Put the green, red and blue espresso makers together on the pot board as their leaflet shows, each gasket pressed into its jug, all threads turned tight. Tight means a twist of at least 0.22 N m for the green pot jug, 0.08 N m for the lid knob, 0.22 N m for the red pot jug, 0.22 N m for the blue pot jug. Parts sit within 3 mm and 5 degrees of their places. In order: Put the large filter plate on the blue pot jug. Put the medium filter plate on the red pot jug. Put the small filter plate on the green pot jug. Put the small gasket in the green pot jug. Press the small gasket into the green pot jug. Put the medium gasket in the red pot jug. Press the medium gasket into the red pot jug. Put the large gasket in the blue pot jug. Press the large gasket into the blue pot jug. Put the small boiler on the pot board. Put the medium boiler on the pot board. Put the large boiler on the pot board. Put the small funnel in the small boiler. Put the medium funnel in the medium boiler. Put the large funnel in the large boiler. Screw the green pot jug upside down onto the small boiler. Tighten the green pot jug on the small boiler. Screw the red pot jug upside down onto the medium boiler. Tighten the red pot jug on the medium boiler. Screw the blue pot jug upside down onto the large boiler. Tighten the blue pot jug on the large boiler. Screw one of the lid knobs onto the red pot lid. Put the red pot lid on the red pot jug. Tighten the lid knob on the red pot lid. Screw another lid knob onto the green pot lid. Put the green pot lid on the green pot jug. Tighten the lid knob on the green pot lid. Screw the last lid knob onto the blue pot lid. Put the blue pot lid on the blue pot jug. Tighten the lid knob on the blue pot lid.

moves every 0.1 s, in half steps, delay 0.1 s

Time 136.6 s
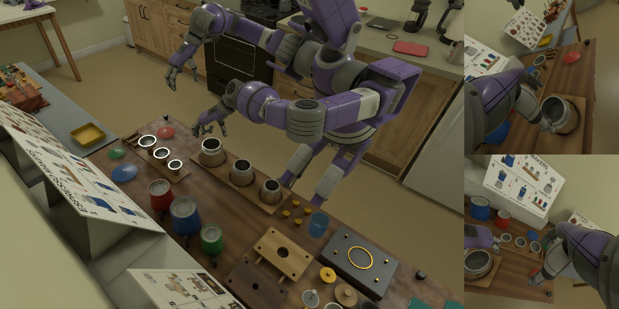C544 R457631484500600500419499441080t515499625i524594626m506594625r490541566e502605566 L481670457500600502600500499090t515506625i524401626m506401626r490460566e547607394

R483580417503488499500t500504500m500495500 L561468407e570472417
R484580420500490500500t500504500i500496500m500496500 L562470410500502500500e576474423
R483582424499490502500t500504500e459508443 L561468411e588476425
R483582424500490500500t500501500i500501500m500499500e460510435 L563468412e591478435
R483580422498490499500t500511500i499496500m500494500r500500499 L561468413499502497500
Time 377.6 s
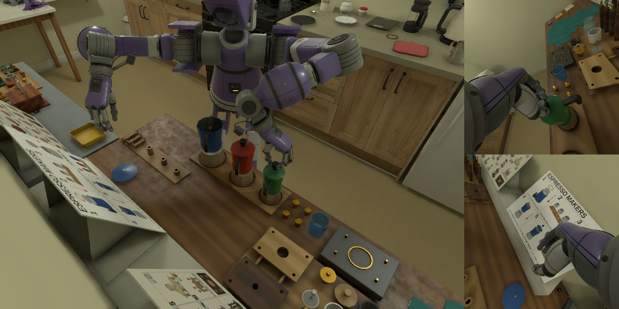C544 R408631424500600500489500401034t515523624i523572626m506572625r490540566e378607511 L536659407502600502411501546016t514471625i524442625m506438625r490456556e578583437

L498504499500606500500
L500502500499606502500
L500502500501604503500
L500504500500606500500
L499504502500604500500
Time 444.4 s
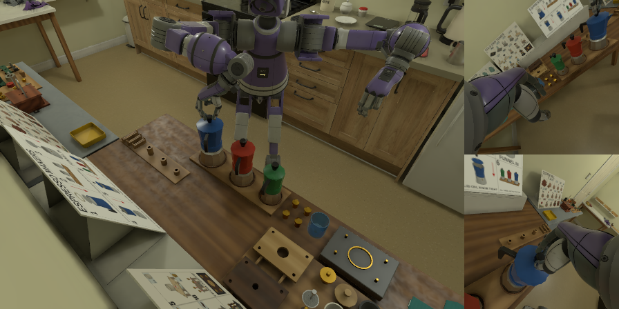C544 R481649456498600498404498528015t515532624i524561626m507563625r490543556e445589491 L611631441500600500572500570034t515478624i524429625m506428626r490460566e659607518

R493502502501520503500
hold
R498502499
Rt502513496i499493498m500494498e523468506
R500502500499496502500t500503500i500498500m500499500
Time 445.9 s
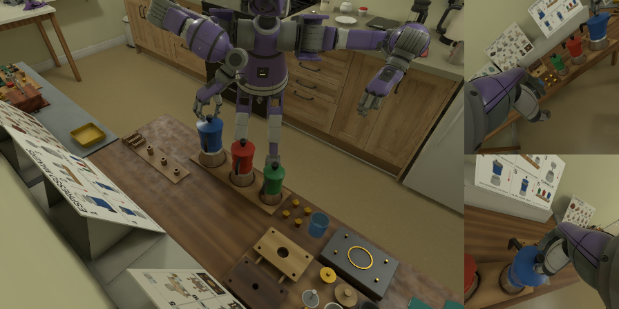C544 R480649456499600497407498463030t515524625i524569626m506569625r490542562e445575499 L611631441500600500572500570034t515478624i524429625m506428626r490460566e659607518

R499498497500390500500r500499503e401566575
R498498499498392499500
R500500500501392498500
R500500500501396498500
R498500499501402498500
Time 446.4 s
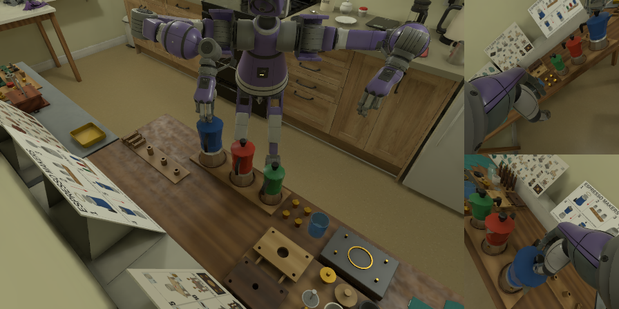C544 R481648456502600498485499401031t515524625i524569626m506569625r490540566e420591519 L611631441500600500572500570034t515478624i524429625m506428626r490460566e659607518

R498500499501408498500e475528553
R499500497499412497500
R499500497499416496500
R499500497501416496500e500520487
R501498498501414498500e505528468
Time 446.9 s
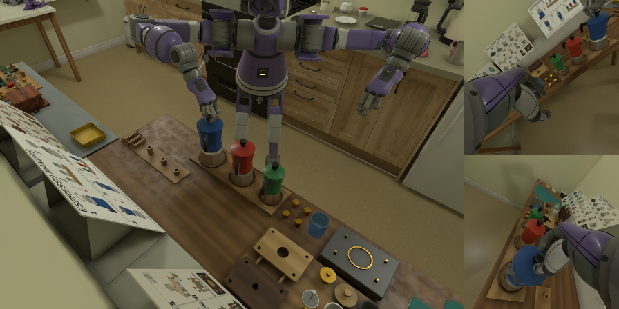C544 R480648456503600500565498424030t515524625i524569626m506569625r490541566e414599531 L611631441500600500572500570034t515478624i524429625m506428626r490460566e659607518

R501500498502410501500e513530445
R501502498502396501500
R503500499501390498500
R502500501501388498500e550498407
R502500501502416501500
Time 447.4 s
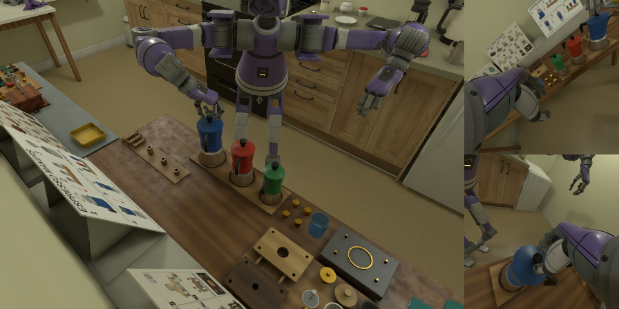C544 R480648456502600503600498508030t515524625i524569626m506569625r490541566e419605516 L611631441500600500572500570034t515478624i524429625m506428626r490460566e659607518

R502500501502460501500
hold
hold
Rt500501500i500499500
R501500498t500506500i500494500m500496501
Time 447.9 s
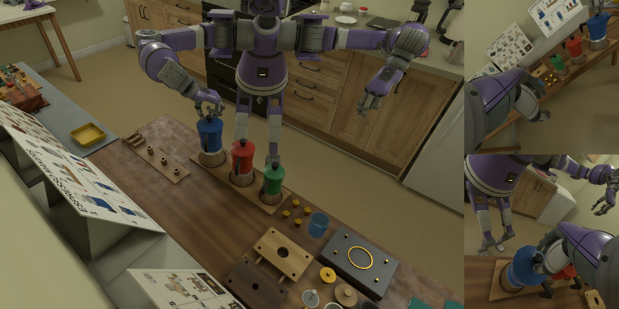C544 R481648457501600504594497535030t515524625i524569626m506569625r490541566e425605507 L611631441500600500572500570034t515478624i524429625m506428626r490460566e659607518

hold
R500500500500502500500t500506500i500494500m500495500
Rt500505500i500494500m500494500
R500500500500504500500t500500499i499499500m500494500
R500502500500506500500m500495500
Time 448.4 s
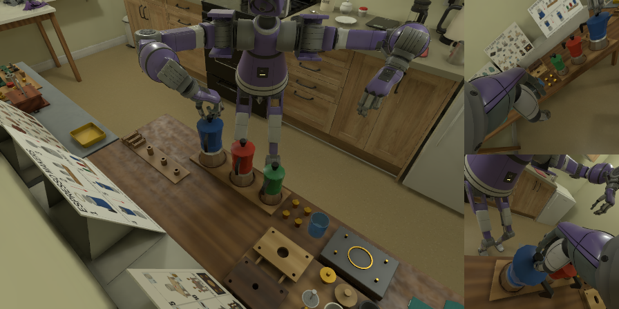C544 R481648456501600504594498534019t515529625i525563626m506563626r490541566e425605507 L611631441500600500572500570034t515478624i524429625m506428626r490460566e659607518

R500504500499532502500t500505499i499496499m500499499
R498506499499572502500t501514497i499492498m500497498r500500499
R497504501498596499500t502520495i499489497m500495497r500500497
R497504501498602499500t503519495m500493497
R500504500498600499500t505519494i498488496m500492496r500500497
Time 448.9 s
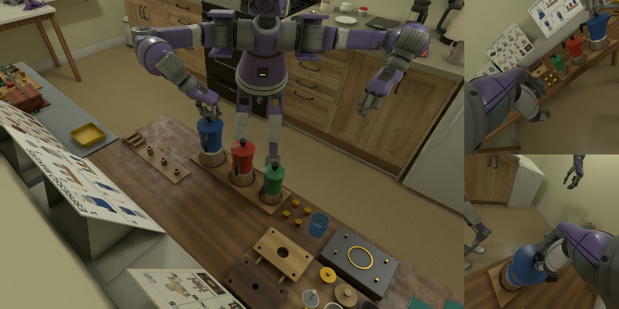C544 R480649456502600503598499478016t512531624i525562626m506560625r490541564e418606518 L611631441500600500572500570034t515478624i524429625m506428626r490460566e659607518

R500504500498604499500t506521493i497487496m500491496r500500497
R500504500498602499500
R502502501498600499500m499492497r500500497
R502504501500604500500r500501497
R500504500500602500500
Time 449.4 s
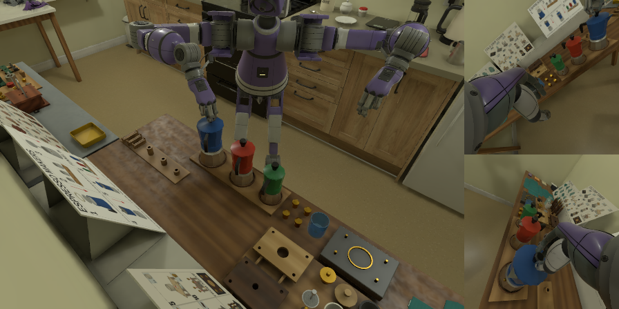C544 R480649457503600500537498407015t513531624i524562626m506560625r490541560e414605530 L611631441500600500572500570034t515478624i524429625m506428626r490460566e659607518

R501502498497602501500t506521493r500501497
R501504498497604501500
R501504498499604502500
R501504498501604503500t507521493r500501499
R499504496501602503500
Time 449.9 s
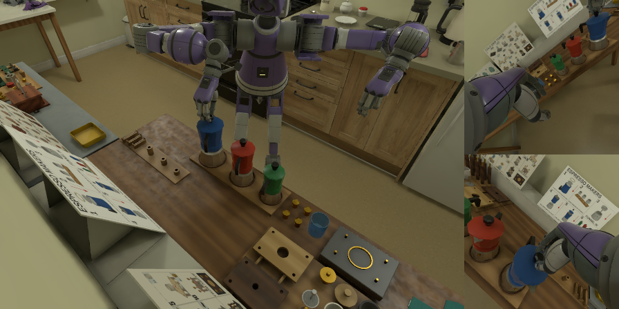C544 R481649457502600496444498417015t513531624i524562626m506559625r490542556e422601512 L611631441500600500572500570034t515478624i524429625m506428626r490460566e659607518

R501504498501604504500
R501504498501602504500
R501504498501604503500
R498504499501604503500
R498502499501588503500
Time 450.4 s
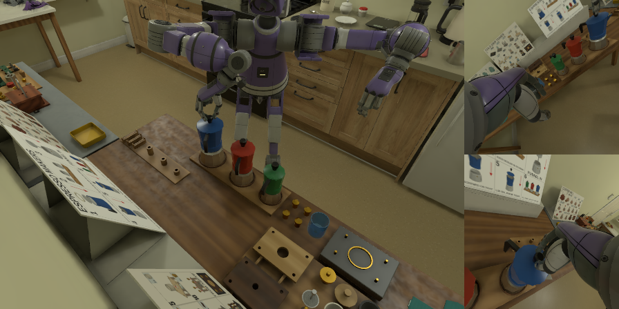C544 R481649457498600497400498500015t514531624i524562626m505559625r490543556e441592493 L611631441500600500572500570034t515478624i524429625m506428626r490460566e659607518

R499502497501550503500
hold
R498502499500504500500
hold
R500500500
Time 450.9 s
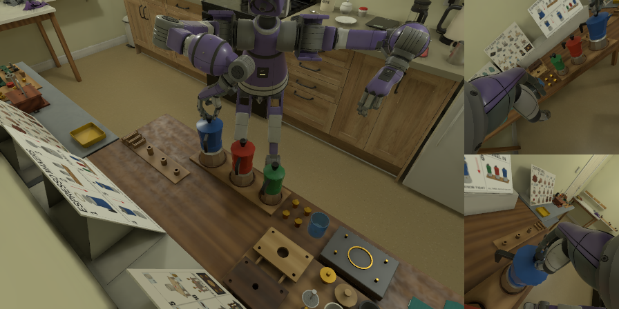C544 R480649457496600497405497532015t514531624i524562626m505559625r490543556e447588490 L611631441500600500572500570034t515478624i524429625m506428626r490460566e659607518

hold
hold
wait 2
R499502497500496500500t503512497i498492498m500496498
R499504497500494500500t500501500i500499500m500499500e503488503
R498504499500494500500t500499500i500501500m500501500e505482504
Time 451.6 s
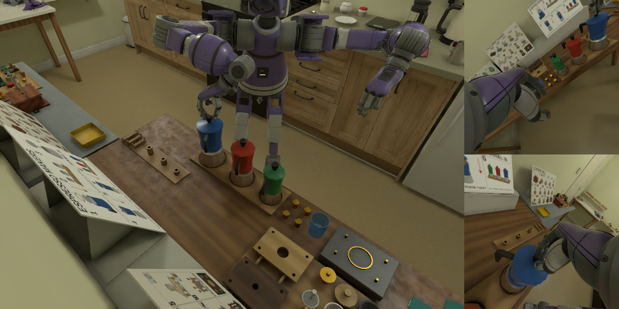C544 R481649457496600498405497531015t515531624i524563626m505559625r490543556e447588490 L611631441500600500572500570034t515478624i524429625m506428626r490460566e659607518

R498504499502494501500t500499500i500501500m500502500e505482504
R499502497502492501500t500499500i500502500m500503500e503488503
R501502498500482500500t500498500i500503500m500503500e501480509
R498500499498446499500t501493499i500507499m500509500r500499503e497454527
R498496499500408500500t501493499m501510500r500499505
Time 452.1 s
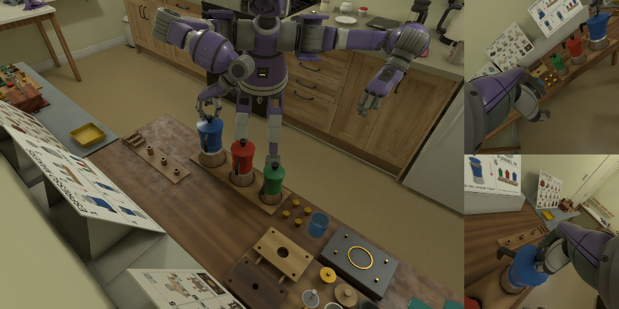C544 R480650456496600497401497516023t514527625i524566626m505563625r490543556e448583491 L611631441500600500572500570034t515478624i524429625m506428626r490460566e659607518

R499496502500392500500t501496500i499503499m501507500r500499506
R500498500501388498500t500500501m501502501r500499506
R500498500501388498500t500502500m500499500r500499505e408540573
R500498500501388498500t500502500r500499504
R500498500501388498500m500499500e409574595
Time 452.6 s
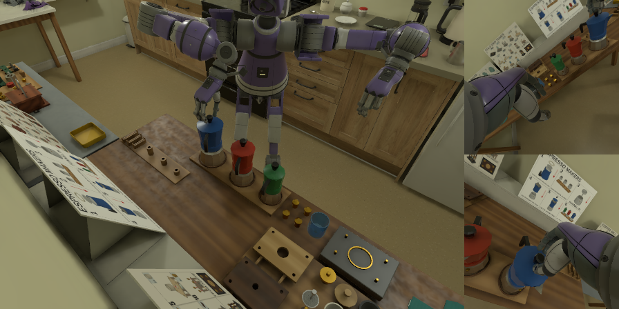C544 R481649456500600496436498424032t515523624i523570625m506571625r490541564e432582506 L611631441500600500572500570034t515478624i524429625m506428626r490460566e659607518

R498498499499392497500
R496500499499396497500
R498500499499402497500
R499500497499410497500e479526546
R499500497499414497500
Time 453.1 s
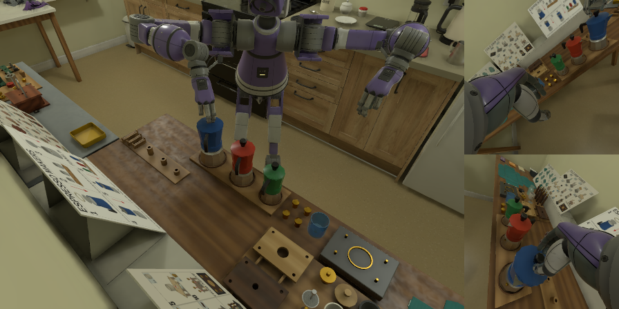C544 R481649456503600499528498404031t515524624i523570625m506570625r490540566e415599528 L611631441500600500572500570034t515478624i524429625m506428626r490460566e659607518

R499498497501416496500
R499500497501418496500
R501500498501416498500e508526460
R500500500500412500500
R500502500503398499500
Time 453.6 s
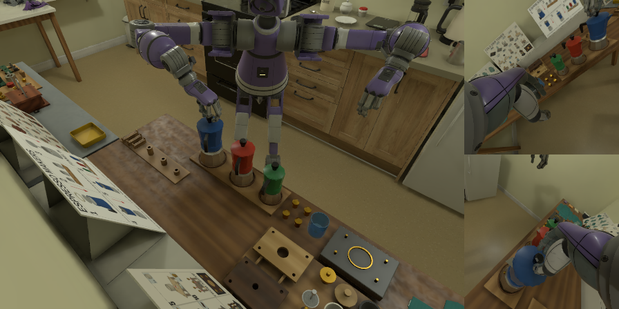C544 R481649456504600502589498454031t515524624i523570625m506570625r490540566e415603527 L611631441500600500572500570034t515478624i524429625m506428626r490460566e659607518

R501500498503390499500
R503500499500388500500
R502500501500404500500e552496421
R500500500502450501500
hold
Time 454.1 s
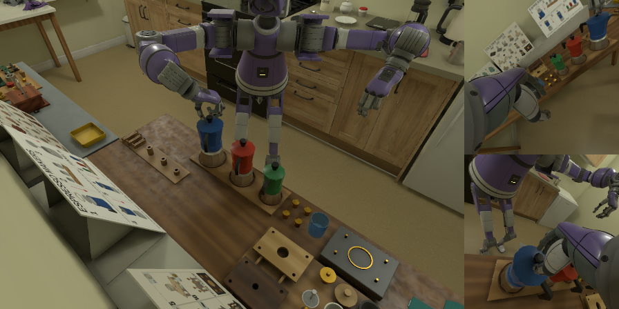C544 R481649456502600505592496539031t515524624i523570625m506570625r490540566e426605506 L611631441500600500572500570034t515478624i524429625m506428626r490460566e659607518

hold
R499500502500500500500
R500500500
hold
Rt500504500i500496500m500495500
Rt500505500i500495500
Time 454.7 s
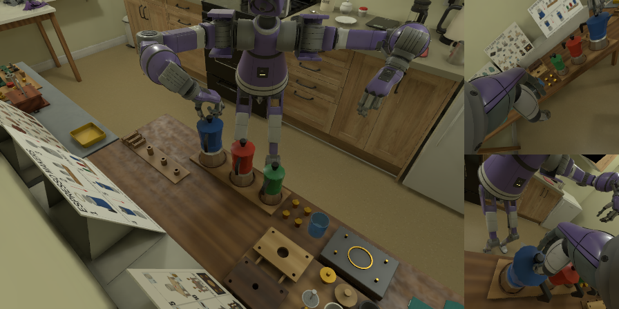C544 R481648456502600505589496545031t515524624i523570625m506570625r490540566e427605504 L611631441500600500572500570034t515478624i524429625m506428626r490460566e659607518

Rm500495500
R500500500499502502500t500504500i500495500m500495500
R500500500499504502500t500504500i500495500m500495500
R500500500500506500500t500499500i500495500m500495500
R500502500500520500500t500502499i500499499m500498499
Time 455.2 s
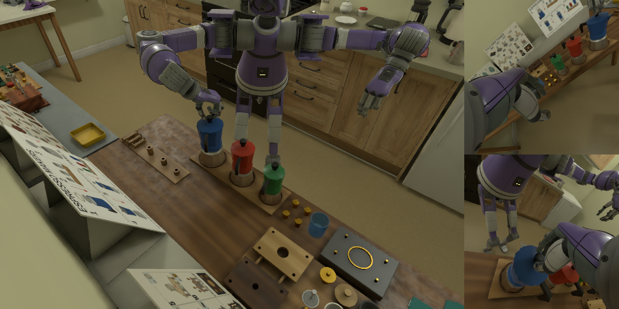C544 R481648456501600505590497544020t515529625i523564625m506564626r490540566e427605504 L611631441500600500572500570034t515478624i524429625m506428626r490460566e659607518

R500504500500558500500t501510497i499497498m500496497r500500499
R498504499500588500500t502519495i499494498m500493497r500500497
R497504501498598499500t502521493i499491497m499492496
R499502502498600499500r500500497
R499502502498602499500t503518494i498490497m499491496r500500497
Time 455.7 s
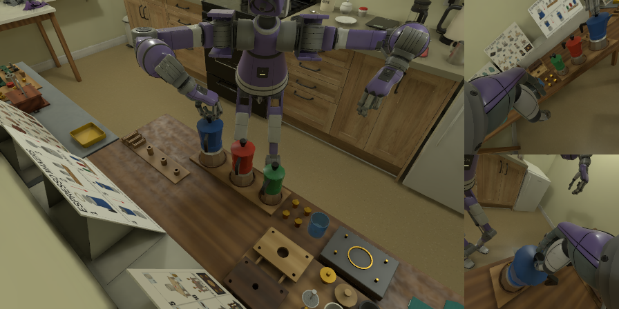C544 R480649456503600504600498496017t515531624i524563625m507562625r490540564e418606518 L611631441500600500572500570034t515478624i524429625m506428626r490460566e659607518

R502504501498600499500
R502504501498598499500r500500497
R502504501499600497500
R502504501498602499500m500492497r500501497
R500502500500600500500
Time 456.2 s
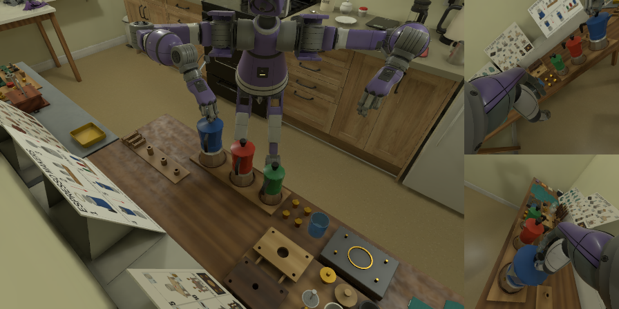C544 R481649456504600499546497411016t515531624i524562625m506561624r490540559e413606531 L611631441500600500572500570034t515478624i524429625m506428626r490460566e659607518

R501502498500600500500
R501504498499602502500r500501498
R501504498499602502500
R501504498499602502500
R501506498501600503500
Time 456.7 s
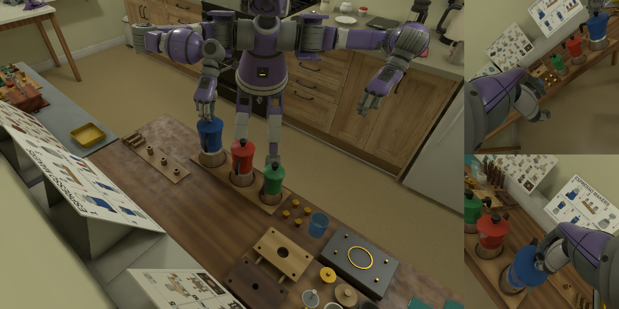C544 R481649456503600495464496407016t515531624i524562625m506561625r490542557e422602513 L611631441500600500572500570034t515478624i524429625m506428626r490460566e659607518

R501504498501602503500
R501504498501602503500
R500506500503600503500
R500504500501602503500
R507502498502600501500
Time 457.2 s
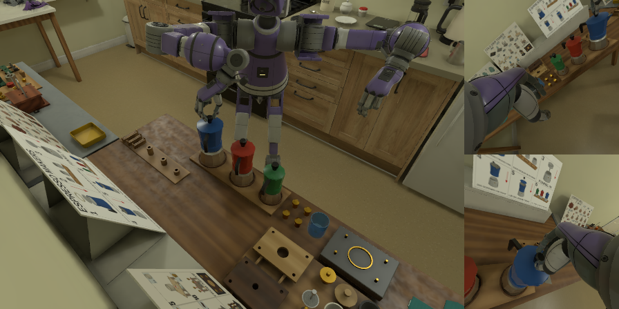C544 R481649456497600495401496484016t514531624i524562625m506561625r490542556e440593493 L611631441500600500572500570034t515478624i524429625m506428626r490460566e659607518

R509500499503582499500
R498502499502546501500
R492502499499520502500
hold
hold
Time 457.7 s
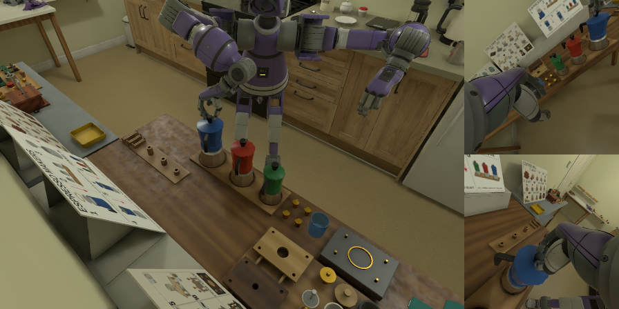C544 R481649456494600497410496542016t515531624i524563625m506561625r490542556e456574491 L611631441500600500572500570034t515478624i524429625m506428626r490460566e659607518

hold
R500500500500500500500
hold
hold
Ri498489496r500501500
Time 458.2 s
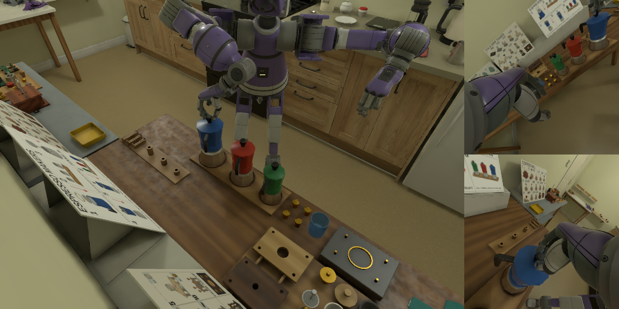C544 R480649456494600497410496543016t515531624i524563625m506561625r490542556e457574492 L611631441500600500572500570034t515478624i524429625m506428626r490460566e659607518

hold
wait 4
R500502500500496500500t502511497i499494498m500495498
R500502500502494501500t500502500i500499500m500499500
R498502499502494501500t500499500i500501500m500501500
R498502499500492500500t500499500i500501500m500502500
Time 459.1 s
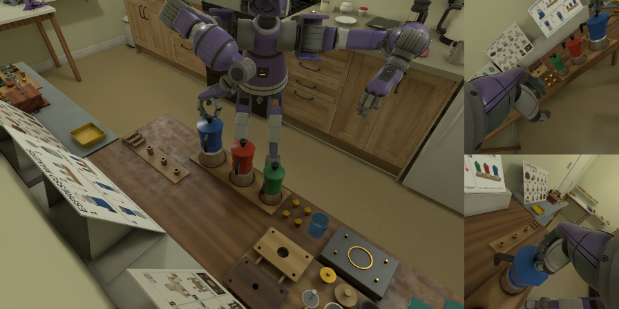C544 R481649456494600498408495540017t515530624i524563625m506561625r490543556e457573492 L611631441500600500572500570034t515478624i524429625m506428626r490460566e659607518

R500502500500492500500t500499500i500502500m500503500
R500502500500484500500t500498500i500503500m500503500
R500500500500446500500t500495500i500505500m500507500r500499503
R497496501501408498500t500495500r500499505
R499494502501392498500t500497500i500503500r500499505e424518541
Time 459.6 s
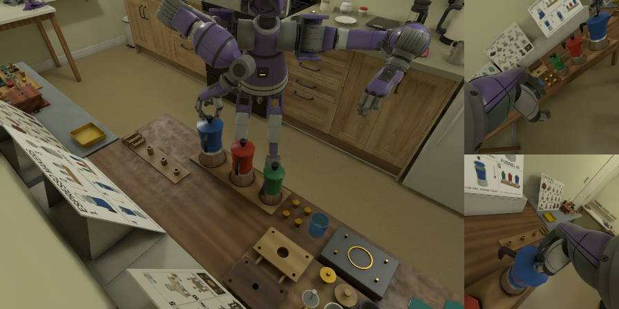C544 R480649456495600496401495509027t514526624i524567625m506567625r490542557e455573493 L611631441500600500572500570034t515478624i524429625m506428626r490460566e659607518

R499494502499390497500r500499505e402546548
R498496499499388497500m501500500r500499505e393560562
R498496499499390497500r500499504e393570579
R497498501500390500500
R497500501500390500500
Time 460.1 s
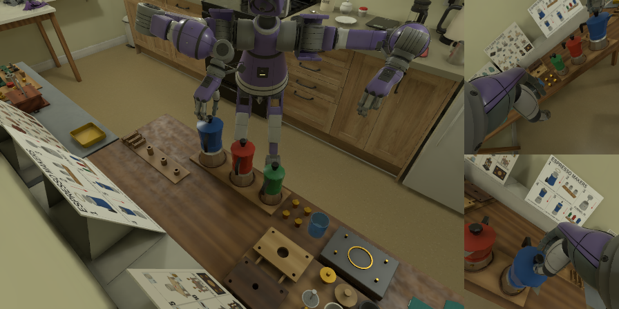C544 R481648456502600495443497418031t514524624i524569625m507570625r490541565e429584509 L611631441500600500572500570034t515478624i524429625m506428626r490460566e659607518

R498498499499396497500
R498500499499402496500
R501500498499408496500e473532558
R501500498501416498500
R499500497501418498500
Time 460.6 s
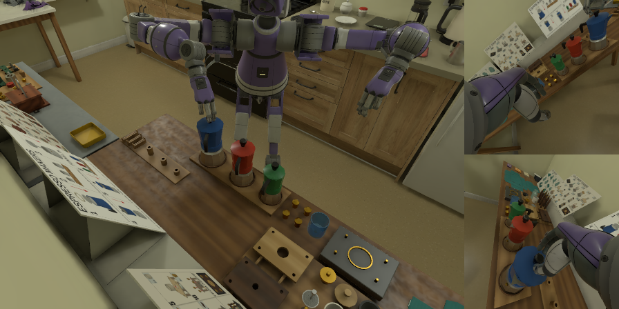C544 R481648457505600498526497403031t514524624i524569625m507570625r490541565e415598530 L611631441500600500572500570034t515478624i524429625m506428626r490460566e659607518

R499502497501416496500e500520489
R499500497501416496500e504526472
R501500498501410498500r500500501e511530451
R501500498501400498500
R503500499501390498500
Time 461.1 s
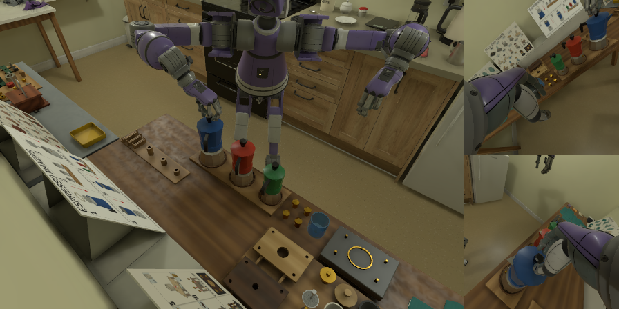C544 R480648456505600503587497452031t514524624i524569625m507570625r490541566e415604526 L611631441500600500572500570034t515478624i524429625m506428626r490460566e659608518

R503500499501388498500
R503500499501406498500e547498421
R502500501502448501500
R500500500501486503500
hold
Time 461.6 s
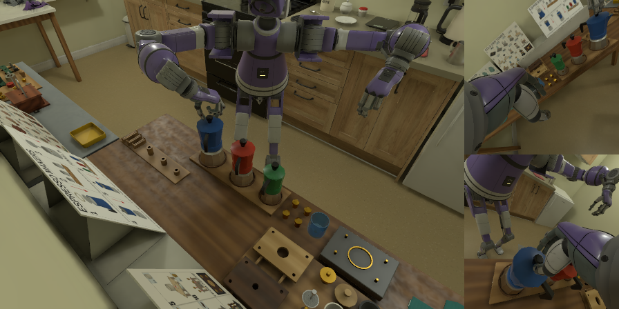C544 R481648456503600507594495533031t514524624i524569625m507570625r490541566e425605506 L611631441500600500572500570034t515478624i524429625m506428626r490460566e659608518

hold
R500500500t501504500i500496500m500496500
hold
R500500500500502500500t500504500i500496500m500496500
Rt500504500i500496500m500496500
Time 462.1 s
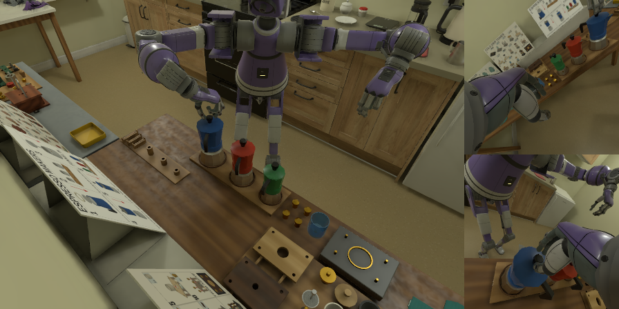C544 R481648456502600507594495534024t515527624i524566625m507566625r490541566e425605506 L611631441500600500572500570034t515478624i524429625m506428626r490460566e659608518

R500500500500502500500i500496500m500496500
R500500500500506500500t500504500i500496500m500496500
R500500500500518500500t500499500i500496500m500495500
R500502500500544500500i500498500m500501500
R499504502500566500500t501507498i499498499m499498499r500500499
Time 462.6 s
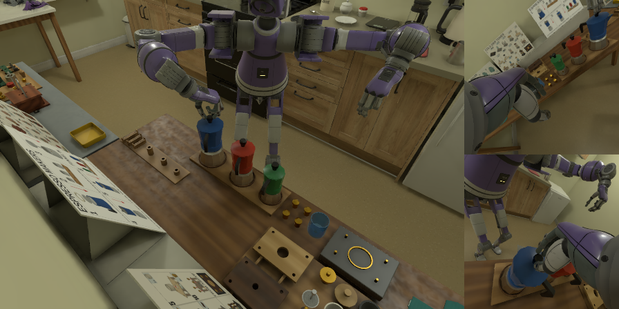C544 R481648456503600507597495523018t515528624i524561625m507562626r490541566e424605508 L611631441500600500572500570034t515478624i524429625m506428626r490460566e659608518

R497504501500574500500t502516496i499496498m499495498r500500497
R497502501500574500500t503522493i498492497m499491496
R500502500498574499500t504520494m500490496r500500497
R500502500498564499500m500489495r500500497
R498502499500534500500i499493498
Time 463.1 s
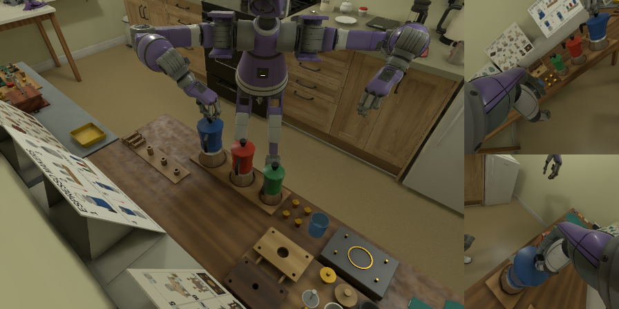C544 R481648457506600503592496461015t513531624i523560625m506563625r490541563e416606524 L611631441500600500572500570034t515478624i524429625m506428626r490460566e659608518

R499504497t506513496i500496499m499491496r500500497
Rt505507499i500499500m499494498r500500497
Rt504505499i500501500m499495498r500501498
Rr500501500
R500508500r500500502
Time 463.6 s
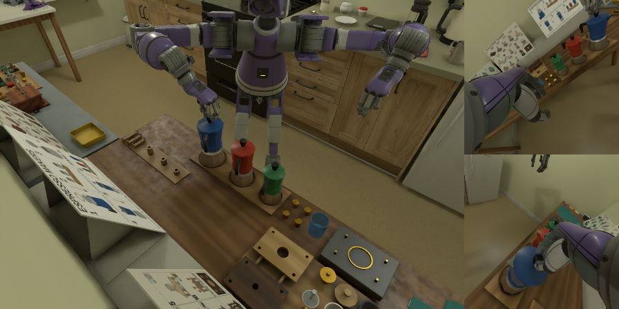C544 R481648457506600502585496447016t514530624i524560625m506563625r490541559e415606527 L611631441500600500572500570034t515478624i524429625m506428626r490460566e659608518

R500510500500506500500m500496498
R500510500500520500500m500496499r500499502
R500510500502530501500t504508498i499499500r500500501
R500510500502534501500t504510498i499498500m500495499
R500512500502536501500m500493498
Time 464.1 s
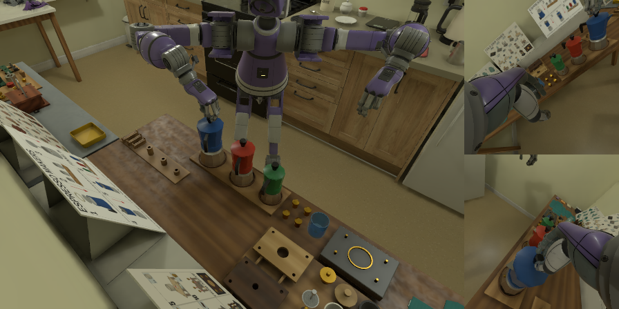C544 R481648456507600501575495434017t514530624i524560625m506563625r490541561e414606529 L611631441500600500572500570034t515478624i524429625m506428626r490460566e659608518

R499510497500536500500t505512497i499497499r500500499
R498510499502536501500t506513496m499493497
R498512499502536501500t507515496i499496499m499493497
R499512497502536501500
R499512497502536501500t508516496i499495499m500492497r500501499
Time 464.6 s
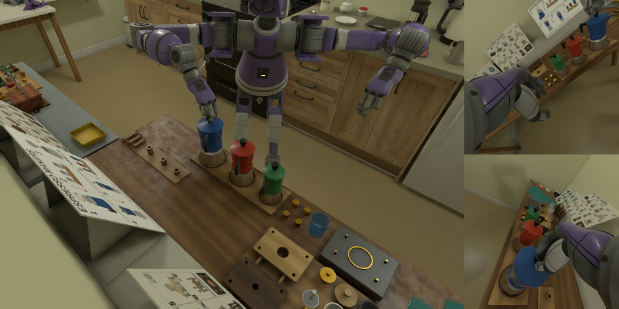C544 R481649456507600498552495415016t512530624i524560625m506562625r490541561e413606532 L611631441500600500572500570034t515478624i524429625m506428626r490460566e659608518

R499512497502538501500t508517495i499494498m500491497r500501498
R499512497501538503500t510518494m500491496
R496512499501534503500t511519494i498493498m499489496
R496512499502524501500t512520494r500500499
R496512499502518501500t512521493i497492497m499488495
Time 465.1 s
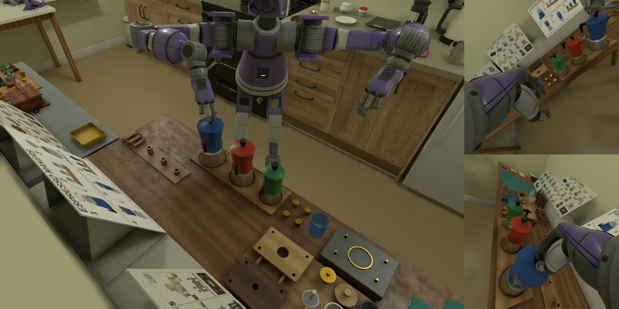C544 R481649456507600496520494402015t511531623i525560625m506562625r490542559e414606530 L611631441500600500572500570034t515478624i524429625m506428626r490460566e659608518

R499500497500500500500t513522493i497491497r500501499
R501500498t511523492i497490496r500501499
hold
Rt502524491i498486495r500500499
hold
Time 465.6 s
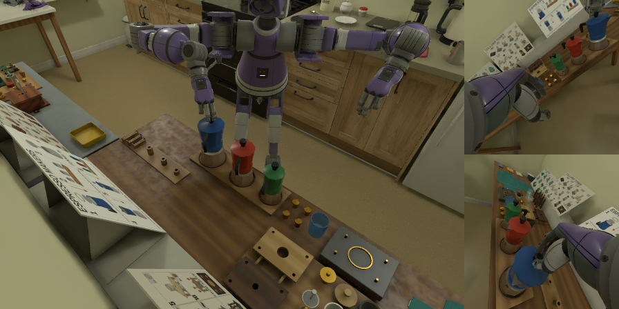C544 R481649456507600495519494402015t519531624i524562625m505560625r490543557e414606529 L611631441500600500572500570034t515478624i524429625m506428626r490460566e659608518

hold
R497500503t500522492i497488496m501491496r499501499
R494498504t499519494i497490497m501493497
R497498503t498514496i498492498m501495498
Rt498510497i498493498m500496498
